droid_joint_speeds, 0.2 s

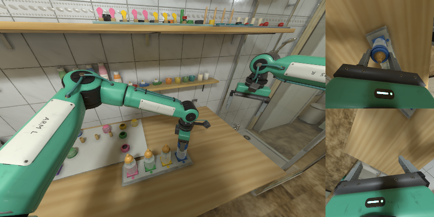R joints 132 54 -122 96 -67 90 -116, 581 -364 1168, 0 0 -100, 47 88 0, 110. L joints 107 3 -110 93 106 -71 160, 515 -93 993, 0 0 -100, -97 24 0, 52. Torso joints 648. Base. Camera 145 0 1459, 83 2 -55, 3 -100 0

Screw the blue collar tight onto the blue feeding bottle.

[0.00, 0.00, 0.00, 0.00, 0.00, 0.00, 0.00, 0.00, 0.00, 0.00, 0.00, 0.00, 0.00, 0.00, 0.00, 0.62, 0.000, 0.000, 0.000, 0.00]
